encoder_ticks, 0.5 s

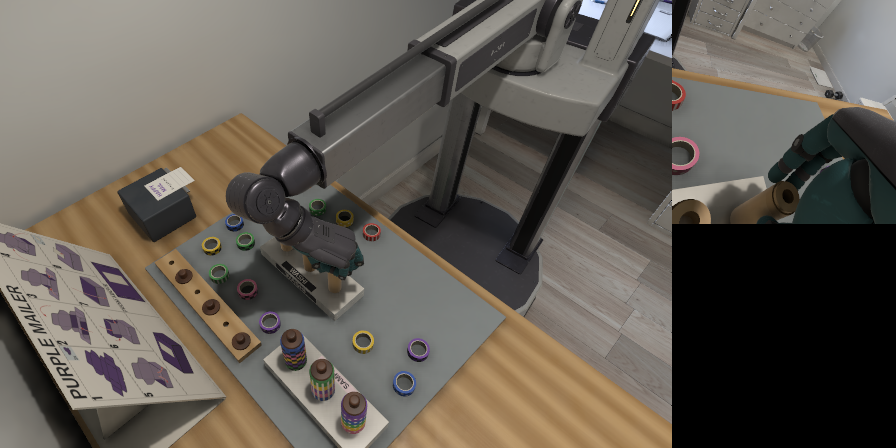R joints 6 88 276 27 -114 -130, 718 -5 110, 0 0 -100, -63 77 0, 27, tips 15 27 122, 24 68 123, 6 68 123, -9 31 78, -18 32 70. Torso joints 701. Base. Camera 1087 304 805, -49 -41 -77, -62 78 -1
2118,3045,276,2358,756,568,27,15,27,122,24,68,123,6,68,123,-9,31,78,-18,32,70,701,0,0,2048

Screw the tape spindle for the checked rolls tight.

2123,3045,272,2371,772,599,16,15,33,122,24,65,123,6,63,123,-9,31,78,-18,33,71,701,0,0,2048
